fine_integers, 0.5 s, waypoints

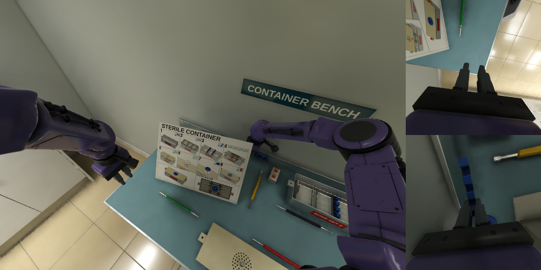R 610 -323 880, 15 -11 -98, -81 55 -19, 13. L 422 249 1042, 0 0 -100, -82 57 0, 22. Base. Camera 131 -7 1537, 69 -6 -72, -9 -100 0
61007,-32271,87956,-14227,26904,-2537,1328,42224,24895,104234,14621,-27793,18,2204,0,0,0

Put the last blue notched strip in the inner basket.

48864,-38957,93975,-5379,30698,-1692,0,42163,24875,104271,14626,-27803,22,2204,-10,0,0
